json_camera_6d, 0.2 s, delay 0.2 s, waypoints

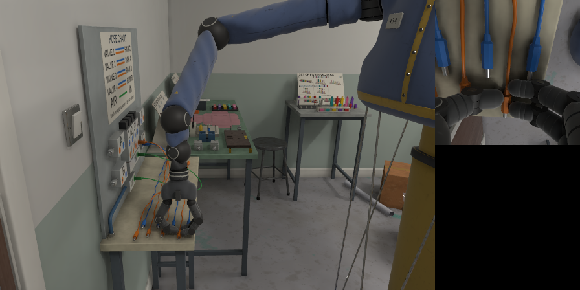R -119 279 1056, 0 99 15, 100 0 3, 5, tips 0 -16 158, 15 10 159, -15 13 160. Base. Camera 606, 1 -95 -32
{"arm": {"position": [-0.119, 0.279, 1.056], "rotation": [-0.032, -0.151, 0.988, 0.999, -0.005, 0.032], "gripper": 0.005, "thumb": [0.000, -0.016, 0.158], "index": [0.015, 0.010, 0.159], "middle": [-0.015, 0.013, 0.160]}, "base": [0.000, 0.000, 0.000]}

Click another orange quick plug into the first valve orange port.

{"arm": {"position": [-0.119, 0.278, 1.057], "rotation": [-0.032, -0.151, 0.988, 0.999, -0.006, 0.032], "gripper": 0.000, "thumb": [0.000, -0.013, 0.157], "index": [0.015, 0.008, 0.158], "middle": [-0.015, 0.010, 0.159]}, "base": [0.000, 0.000, 0.000]}
